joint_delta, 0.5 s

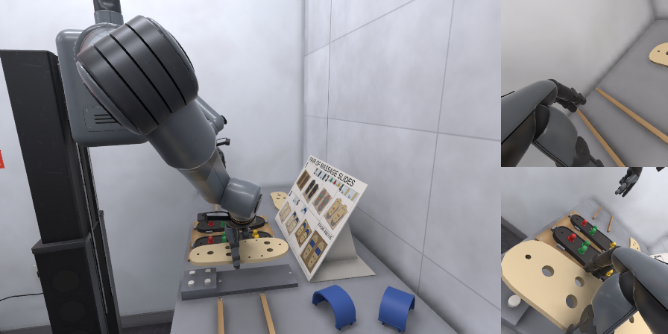R joints 26 82 -81 132 62 -18 -28, 304 -159 95, 1 6 -100, 14 99 6, 91, tips 17 -5 124, 29 102 125, 6 103 124, -14 42 56. L joints 60 98 -97 127 -141 72 -50, 360 404 173, 0 1 -100, -40 -92 -1, 96, tips 17 12 122, 29 -106 124, 6 -107 125, -13 -40 67. Torso joints 816. Base. Camera 174 -812 479, 26 94 -23, 96 -27 -3

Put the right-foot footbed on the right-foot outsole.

R443266569449255339713485t501514502i499493502m500494500r500500500 Lt500500500i500500500m500500500r500500500 B500500500
